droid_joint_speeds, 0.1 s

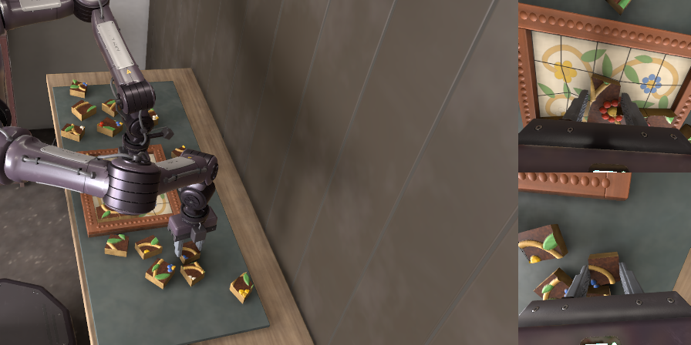R joints 99 40 -126 89 -60 7 -138, 515 -256 39, 0 0 -100, 99 11 0, 46. L joints 97 9 -118 93 -63 5 -5, 442 8 52, 0 1 -100, 1 -100 -1, 53. Torso joints 787. Base. Camera 96 -1156 1245, 40 63 -67, 91 -38 18

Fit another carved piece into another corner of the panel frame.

[0.11, 0.07, 0.03, 0.12, -0.10, 0.02, 0.03, 0.67, 0.08, 0.03, 0.06, 0.07, -0.06, 0.05, 0.03, 0.51, 0.000, 0.000, 0.000, 0.00]
